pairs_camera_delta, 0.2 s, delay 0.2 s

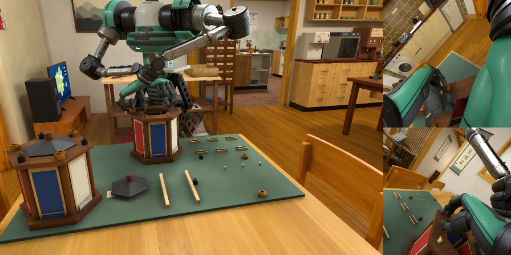R -86 -98 1020, 34 94 -4, 60 -25 -76, 14, tips 15 33 124, 24 62 125, 6 62 125, -10 40 66, -21 39 60. L -227 -57 967, 0 94 34, 100 1 -2, 13, tips 18 -27 107, 17 -66 109, 6 -44 74, -10 -40 66, -21 -39 59. Base. Camera 468, 0 -94 -34

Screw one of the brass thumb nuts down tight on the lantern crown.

R: position x=-1 y=+7 z=+2 rotation rx=+0.4 ry=+0.1 rz=+0.2 grip=+13 thumb thumb_x=+1 thumb_y=-13 thumb_z=+2 index index_x=+0 index_y=+0 index_z=+0 middle middle_x=+0 middle_y=+0 middle_z=+0 ring ring_x=+0 ring_y=+0 ring_z=+0 little little_x=-1 little_y=+0 little_z=+0 | L: position x=-1 y=+1 z=+0 rotation rx=-0.2 ry=+36.6 rz=+12.7 grip=-13 thumb thumb_x=-1 thumb_y=-3 thumb_z=-3 index index_x=+1 index_y=+6 index_z=-3 middle middle_x=+0 middle_y=+0 middle_z=-4 ring ring_x=+0 ring_y=+0 ring_z=-4 little little_x=+1 little_y=+0 little_z=-3
